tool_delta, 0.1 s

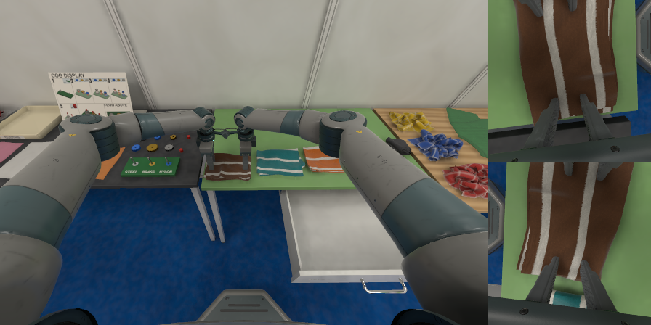R 5 653 578, 0 100 0, -1 0 100, 40. L -155 655 577, -1 100 1, 1 1 -100, 39. Base. Head 0 48. Camera 1472, 0 75 67, 100 0 0

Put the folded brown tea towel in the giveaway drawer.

R500480501500500500501 L499520501500500500501 B500500500
